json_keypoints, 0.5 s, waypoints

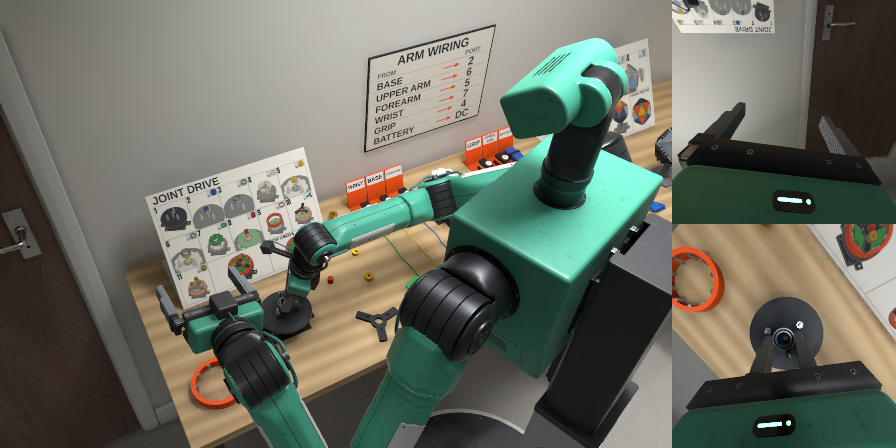R 511 203 897, 26 22 -94, 67 -74 1, 31. L 402 469 1264, 97 -23 -7, 24 95 19, 110. Base. Camera -191 769 1996, 50 -52 -69, -72 -70 1
{"right": {"points": [479.8, 177.3, 1009.5, 493.7, 222.3, 896.3, 527.6, 184.6, 896.8]}, "left": {"points": [285.1, 496.5, 1273.0, 417.2, 530.8, 1276.6, 386.0, 407.0, 1252.3]}, "base": [0.0, 0.0, 0.000]}

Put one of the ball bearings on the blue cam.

{"right": {"points": [480.7, 176.6, 996.9, 497.6, 218.0, 883.7, 524.7, 187.6, 884.0]}, "left": {"points": [285.1, 496.3, 1273.1, 417.2, 530.5, 1276.8, 386.0, 406.7, 1252.3]}, "base": [0.0, -0.2, 0.000]}
